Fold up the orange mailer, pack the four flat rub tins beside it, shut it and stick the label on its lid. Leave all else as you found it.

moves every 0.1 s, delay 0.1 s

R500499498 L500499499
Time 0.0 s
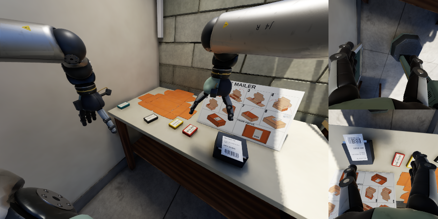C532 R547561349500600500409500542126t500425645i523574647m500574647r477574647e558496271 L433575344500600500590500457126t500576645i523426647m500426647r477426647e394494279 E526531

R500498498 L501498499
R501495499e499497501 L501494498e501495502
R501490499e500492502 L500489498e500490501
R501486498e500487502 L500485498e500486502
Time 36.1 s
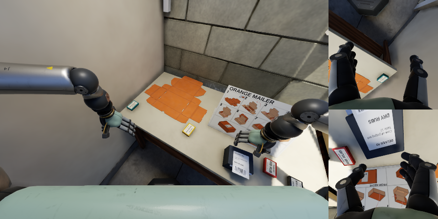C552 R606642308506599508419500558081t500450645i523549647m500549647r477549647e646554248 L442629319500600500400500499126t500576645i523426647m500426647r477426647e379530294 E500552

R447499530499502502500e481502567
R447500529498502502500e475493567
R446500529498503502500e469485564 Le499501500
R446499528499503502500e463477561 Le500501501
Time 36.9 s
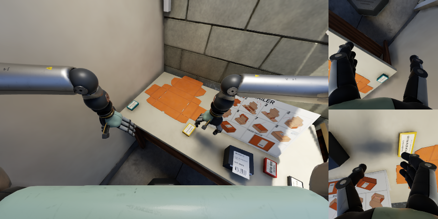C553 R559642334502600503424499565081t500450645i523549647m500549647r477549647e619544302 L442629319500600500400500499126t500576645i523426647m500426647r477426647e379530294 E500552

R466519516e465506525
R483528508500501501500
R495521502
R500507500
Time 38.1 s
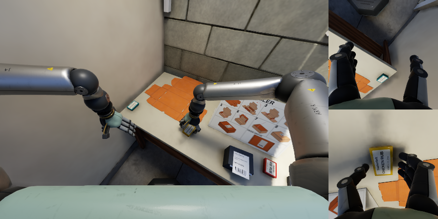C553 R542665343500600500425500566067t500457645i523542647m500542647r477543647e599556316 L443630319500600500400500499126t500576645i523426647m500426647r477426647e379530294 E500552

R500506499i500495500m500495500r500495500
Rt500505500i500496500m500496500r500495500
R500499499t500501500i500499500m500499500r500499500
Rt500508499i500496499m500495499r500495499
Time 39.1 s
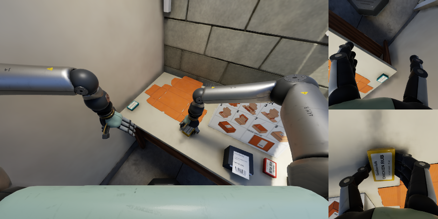C553 R542669343500600500425500566051t500464645i523532646m500533646r477533647e599559316 L443630319500600500400500499126t500576645i523426647m500426647r477426647e379530294 E500552

R501472499
R501458499t500513498i500493499m500493499r500493499
R503452498
R514453491500499500500t500512498e518471488
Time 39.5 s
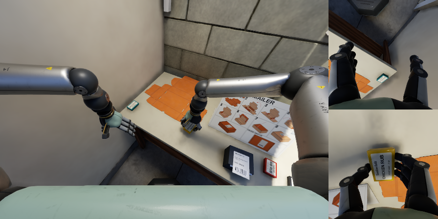C553 R542655343500600501424499566051t500463645i523532647m500532647r477533647e601552316 L443629319500600500400500499126t500576645i523426647m500426647r477426647e379530294 E500552

R529460483501499499500
R544476476502498499500i500494499
R553491470502498499500
R557498468502498499500
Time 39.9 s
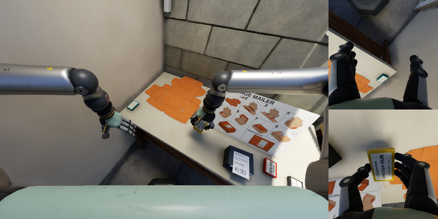C553 R557642336501600503423499564051t500463645i523532647m500532647r477533647e615542306 L443630319500600500400500499126t500576645i523426647m500426647r477426647e379530294 E500552

R557498468502497499500r500494499e544503448
R557499467502497498500e539505444
R555499467502497498500
R554499467501498498500
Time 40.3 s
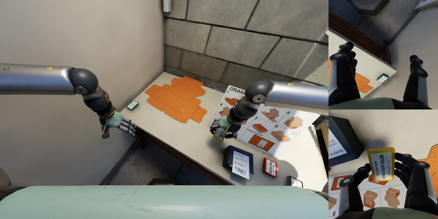C553 R582641322502600507420498560051t500463645i523532647m500532647r477533647e635544282 L442629319500600500400500499126t500576645i523426647m500426647r477426647e378530294 E500552

R555499466501498497500
R554499466500498496500
R553499465500498496500
R551499464500498497500e502518434
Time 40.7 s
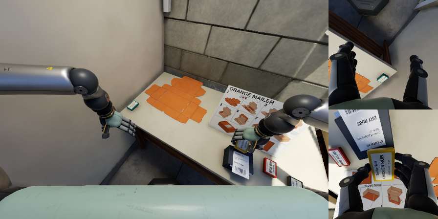C552 R606641308506599508418500558051t500463645i523532647m500532647r477533647e646552251 L442629319500600500400500499126t500576645i523426647m500426647r477426647e378530294 E500552

R549500460499497498500e496508436
R543501454498497499500e492493438
R536501448498498500500e488481440
R524501444497499502500e483471446
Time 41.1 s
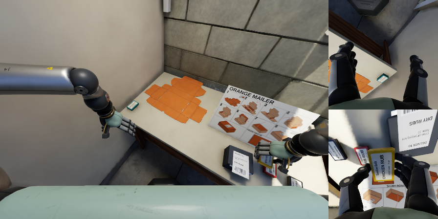C552 R627642290507600507416502554051t500463645i523532647m500532647r477533647e644556221 L442629319500600500400500499126t500576645i523426647m500426647r477426647e378530294 E500552

R515503441496499503500e481461456
R508511447496498504500e483466469
R505521457497498504500e487484479
R502532473498500503500e497499495
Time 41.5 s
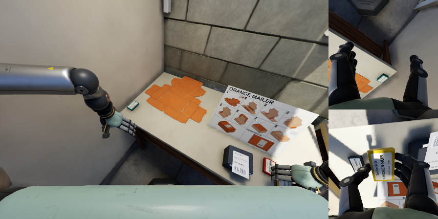C552 R634646266502600502415501552051t500463645i523532647m500532647r477533647e637542201 L442630319500600500400500499126t500576645i523426647m500426647r477426647e379530295 E500552

R500539488499500501500e505509507
R500541497e510512517
R500539499e510514518
R499526499
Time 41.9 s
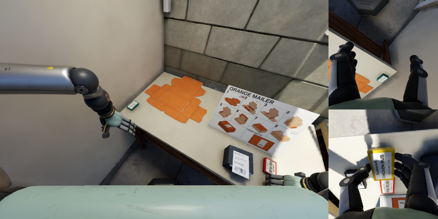C552 R634663261500600500414500552051t500463645i523532647m500532647r477533647e638544202 L442629319500600500400500499126t500576645i523426647m500426647r477426647e378530295 E500552

R499513499
R498504499
R499501499
R499501499
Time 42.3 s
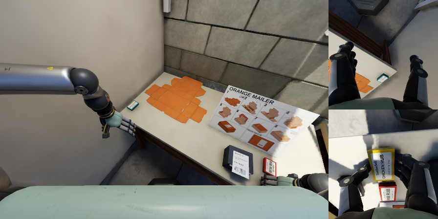C552 R635669262500600501414500552051t500463645i523532646m500532646r477532647e640547206 L442629319500600500400500499126t500576645i523426647m500426647r477426647e379530295 E500552

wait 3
Rt500510498i500496499m500495499r500496499
R499500499t500503500i500498500m500498500r500498500
Rt500499500i500501500m500501500r500501500
hold
Ri500501500m500501500r500501500
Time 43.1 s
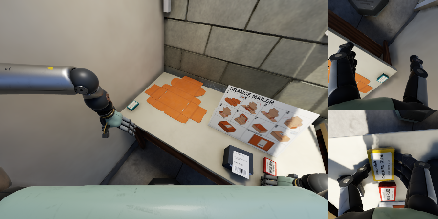C552 R634669262500600500414500552053t500462645i523532646m500532646r477533647e640547206 L442629319500600500400500499126t500576645i523426647m500426647r477426647e379530295 E500552

R499499499t500499500i500501500m500501500r500501500
R499498499t500497500i500503500m500503500r500503500
R500494499t500493500i500508500m500508500r500508500
R500477499t500490500i500511500m500511500r500511500
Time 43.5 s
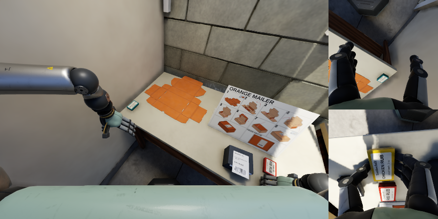C552 R634669261500600500414500552057t500460645i523535646m500535646r477535647e640547206 L442629319500600500400500499126t500576645i523426647m500426647r477426647e378530295 E500552

R499459499t500489500i500513500m500513500r500513500
R498451499t500489500i500513500m500512500r500512500e488488479
R497452503t500488500i500512500m500512500r500512500e490491482
R490461518502499500500t500489500i500511500m500511500r500511500
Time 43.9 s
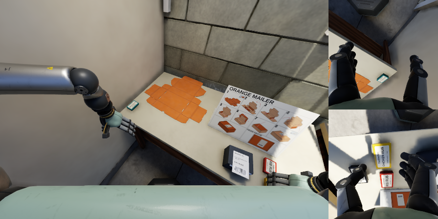C552 R634651262500600501414500552083t500448645i523549647m500549647r477549647e636542199 L442629319500600500400500499126t500576645i523426647m500426647r477426647e379530295 E500552

R482472535505498499500t500493500i500507500
R475484548507497498500
R470494553507496498500
R464499552508496498500
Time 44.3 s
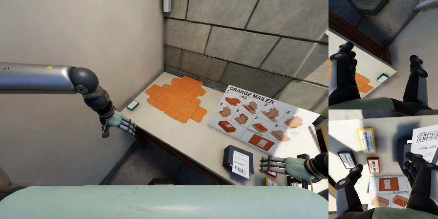C552 R626641278502600508413498549099t500441645i523558647m500558647r477558647e638541203 L442629319500600500400500499126t500576645i523426647m500426647r477426647e379530295 E500552

R460499549509496497500
R457498545509496497500
R453499544509495498500
R452500542509495498500
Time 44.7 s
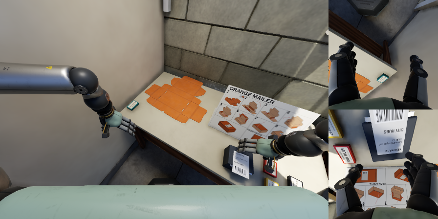C552 R608641300505598521410495543100t500440645i523558647m500558647r477558647e645548226 L442629319500600500400500499126t500576645i523426647m500426647r477426647e378530294 E500552

R453499541509496498500
R452499542510496498500e492518572
R453500542509496498500
R453500544509496497500
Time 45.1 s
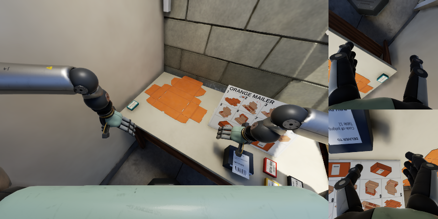C553 R587641319506594535407493536100t500440645i523558647m500558647r477558647e645556255 L442629319500600500400500499126t500576645i523426647m500426647r477426647e378530294 E500552

R455502545508496498500e469507570
R458503547508496498500e467497563
R461504549508496498500e464499554
R464505550507497498500e464505546
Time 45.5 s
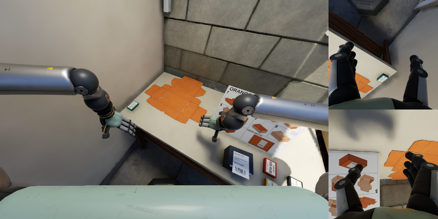C553 R568643340507589546405492529100t500440645i523558647m500558647r477558647e633560286 L443630319500600500400500499126t500576645i523426647m500426647r477426647e379530294 E500552

R466506552506497499500e466508537
R468507553506497499500e467509531
R469508553506497499500
R469508554506497499500
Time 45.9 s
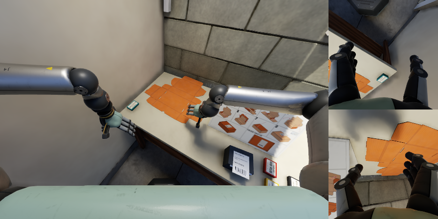C553 R552645364507584554403492525100t500440645i523558647m500558647r477558647e618562303 L443629319500600500400500499126t500576645i523426647m500426647r477426647e379530294 E500552

R470509552505497499500
R473512549505498499500
R478515545504498499500
R484519538503498500500
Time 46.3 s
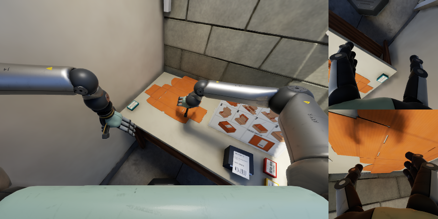C553 R540650386507580560403493521100t500440645i523558647m500558647r477558647e602567314 L443629319500600500400500499126t500576645i523426647m500426647r477426647e379530294 E500552

R489523533
R493525528
R495525524
R499514513
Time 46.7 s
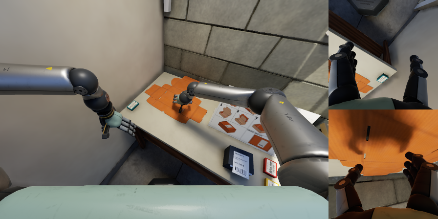C553 R534660401506579561402492520100t500440645i523558647m500558647r477558647e590573318 L443629318500600500400500499126t500576645i523426647m500426647r477426647e379530294 E500552

R501504503
hold
hold
hold
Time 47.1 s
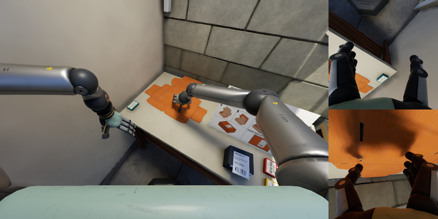C553 R534663404506579561402492520100t500440645i523558647m500558647r477558647e587575318 L443629318500600500400500499126t500576645i523426647m500426647r477426647e379530294 E500552

R501500499
R501501498
R501500498
hold
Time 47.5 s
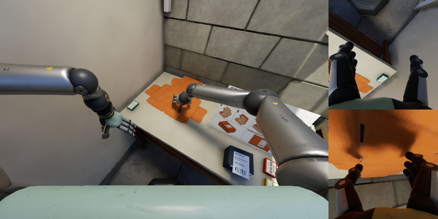C553 R534663403506579561402492520100t500440645i523558647m500558647r477558647e587575318 L443629318500600500400500499126t500576645i523426647m500426647r477426647e379530293 E500552

hold
Rt500498500i500503500m500503500r500503500
Rt500486497i500514498m500514498r500514498
Rt500472490i500528492m500530491r500530491
R501499499t500463482i500538484m500534486r500534486
Rt500470483m500531484r500531484
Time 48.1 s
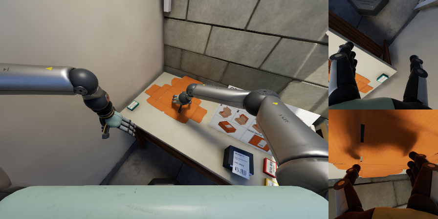C553 R534663403506579561402492520124t500430643i523571645m500571645r477571645e588575318 L443629318500600500400500499126t500576645i523426647m500426647r477426647e379530293 E500552

Ri500518488m500519488
Rt500488491i500508494r500509493
hold
Ri500503498
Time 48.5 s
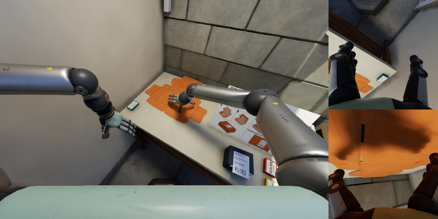C553 R534663403506579561402492520126t500401628i523599630m500601629r477601630e588575318 L443629318500600500400500499126t500576645i523426647m500426647r477426647e379530294 E500552

R501500499
R501503499
R501505499
R501505499
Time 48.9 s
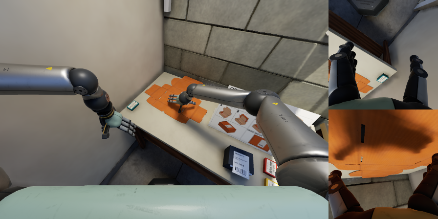C553 R534664404506579561402492520126t500398625i523602628m500602629r477600630e588575318 L443629318500600500400500499126t500576645i523426647m500426647r477426647e379530294 E500552

R501504499
R501504499
R501504499
R501505499
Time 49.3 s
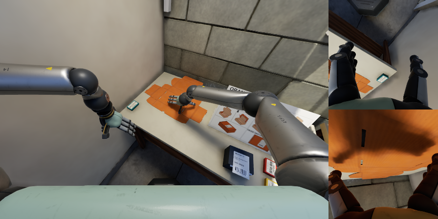C553 R535666404506579561402492520126t500398625i523603628m500602629r477600630e587576318 L443629318500600500400500499126t500576645i523426647m500426647r477426647e379530294 E500552

R501505500
R501505500
R501504499
R501504499
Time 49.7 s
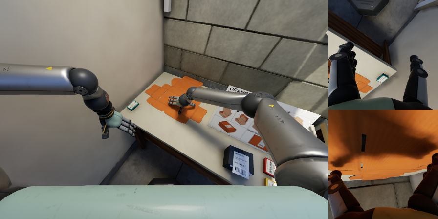C553 R535669404506579561402492520126t500398625i523603628m500602629r477600630e586578318 L443629318500600500400500499126t500576645i523426647m500426647r477426647e379530294 E500552

R501504499
R500504499
R500504499
R501504498e495500502
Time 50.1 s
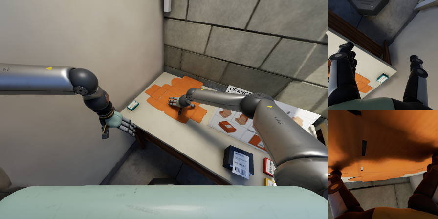C553 R535671404506579561402492520126t500398625i523603628m500602629r477600630e586579318 L443629318500600500400500499126t500576645i523426647m500426647r477426647e379530294 E500552

R501505498
R501499499
hold
hold
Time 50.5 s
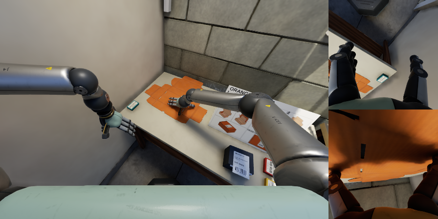C553 R535672404506579561402492520126t500397624i523603628m500602629r477600630e585578318 L443629319500600500400500499126t500576645i523426647m500426647r477426647e379530294 E500552

hold
Ri500499501
Rt500501501
R501500499
R501506499
R501512499i500498501
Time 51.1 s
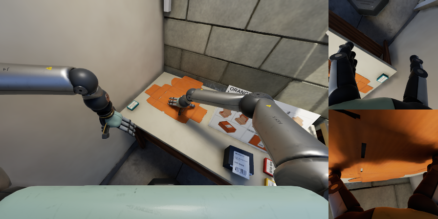C553 R535672404506579561402492520126t500397625i523603628m500602629r477600630e585578318 L443629319500600500400500499126t500576645i523426647m500426647r477426647e379530294 E500552

R501513498
R501513496t500502501i500497502
R499513489
R496514480500501500500t500503502i500497502
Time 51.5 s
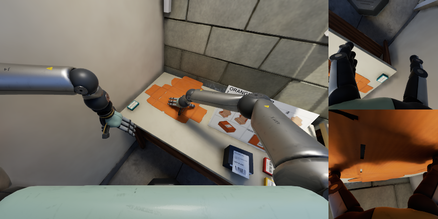C552 R535672406506578562402492520126t500396624i523603628m500602629r477600630e584579319 L443629319500600500400500499126t500576645i523426647m500426647r477426647e379530295 E500552

R491515469500502500500
R488514461499502501500
R487514459499502501500
R486514462500502500500
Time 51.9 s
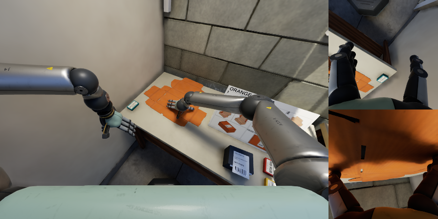C552 R532672396508578562403493522126t500397624i523603628m500602629r477600630e587581317 L443629319500600500400500499126t500576645i523426647m500426647r477426647e379530294 E500552

R486514464500502500500
R487514467499502501500i500496503
R488514472499502500500t500503502
R490513476
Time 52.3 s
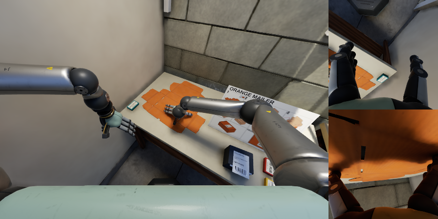C552 R526672384510578561404492526126t500397624i523603628m500602629r477600630e587585316 L443629319500600500400500499126t500576645i523426647m500426647r477426647e379530294 E500552

R494513483500501500500
hold
hold
R498513492
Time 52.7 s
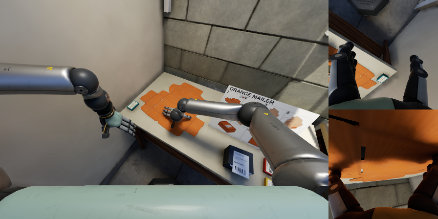C552 R524672379511578561404493527126t500397624i523603628m500602629r477600630e586587315 L443629319500600500400500499126t500576645i523426647m500426647r477426647e379530294 E500552

R496513487500501500500
R495512482500502500500i500495503
R496512479500502500500t500503502
R499511479500502500500
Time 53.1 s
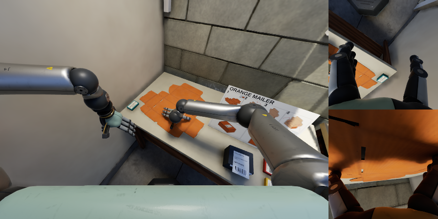C552 R523672376512578561405493529126t500397625i523602628m500602629r477600630e585589314 L443629319500600500400500499126t500576645i523426647m500426647r477426647e379530294 E500552

R504512477i500496503
R510512475
R514512473
R516511471500499501500t500502502
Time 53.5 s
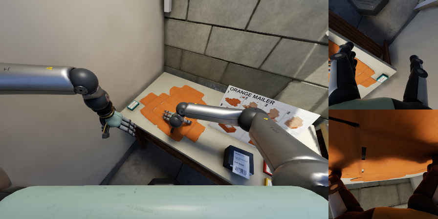C552 R525672368513578561405493530126t500398625i523603628m500602629r477600630e588592312 L443629319500600500400500499126t500576645i523426647m500426647r477426647e379530294 E500552

R516511471500498501500
R513511471500496501500
R506511470500495501500t500502502i500494504
R500510469500494501500
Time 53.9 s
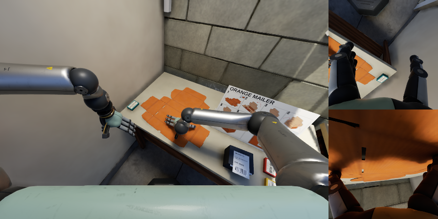C552 R529672358511578561404493527126t500397625i523603628m500602629r477600630e595593308 L443629319500600500400500499126t500576645i523426647m500426647r477426647e379530294 E500552

R496510468500493501500
R494510467500493500500
R493509466499494500500
R493509466499494500500
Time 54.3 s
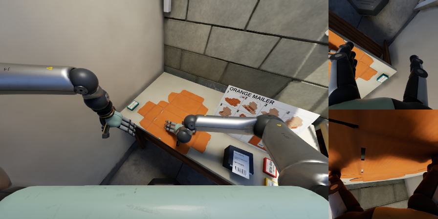C552 R528672348505578562402492518126t500397624i523602629m500602629r477600630e599594305 L443629319500600500400500499126t500576645i523426647m500426647r477426647e379530294 E500552

R494509467500495500500t500504503
R495508467500496500500i500496503
R495508467
R495508468500498500500
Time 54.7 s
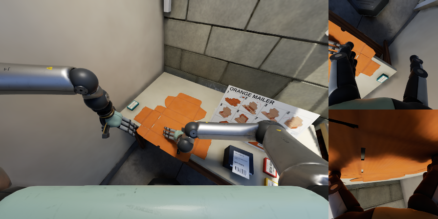C552 R526672336502578562401492512126t500397624i523602629m500602629r477600630e601598301 L443629319500600500400500499126t500576645i523426647m500426647r477426647e379530294 E500552

R496507469500498501500t500504503i500496503
R496506470500498501500
R496506472
R496506474499499501500
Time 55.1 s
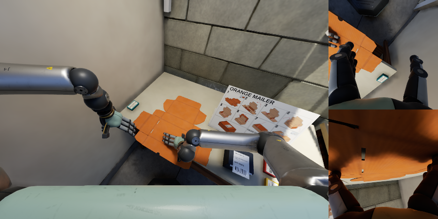C552 R525672327501578562401493510126t500397624i523602628m500602629r477600630e603606293 L443629319500600500400500499126t500576645i523426647m500426647r477426647e379530294 E500552

R497505477
R497505480t500504503
R497504485
Rt500504504
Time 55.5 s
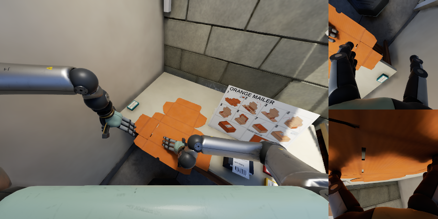C552 R525672321500579562401493510126t500397625i523603628m500602629r477600630e604612286 L443629319500600500400500499126t500576645i523426647m500426647r477426647e379530294 E500552

hold
hold
R496493494i500495504m500496503r500496503
R497480496500500502500t500508507i500492505m500492505r500492505
